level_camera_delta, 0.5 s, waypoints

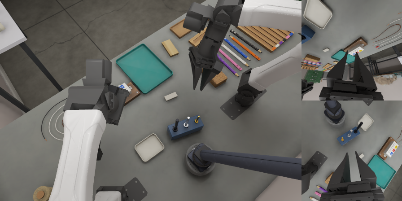R 132 580 330, -26 86 -43, -96 -27 5, 21. L -137 608 238, 4 92 39, -95 -9 31, 22. Camera 1557, -2 90 44, 100 3 0

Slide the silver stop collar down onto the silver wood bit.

done
